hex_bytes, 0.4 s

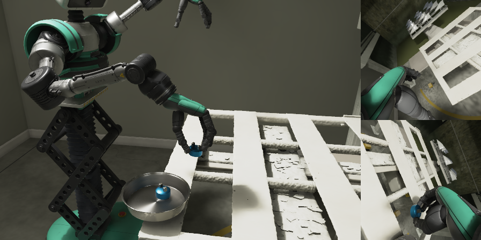R 34 330 646, 13 94 -31, 97 -4 25, 24, tips 15 28 124, 21 71 126, 4 64 125, -12 62 122, -27 63 109. L 44 96 1193, 0 100 0, -99 0 17, 96, tips 15 12 123, 21 -106 124, 4 -106 125, -13 -107 122, -28 -104 102. Camera 431, 0 38 93, 100 0 0

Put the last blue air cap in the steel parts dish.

54D49292082981287EE7E8007D880D809827804800800800800800800800800800800800800800800800000800800800800800800800800800800800800800800800
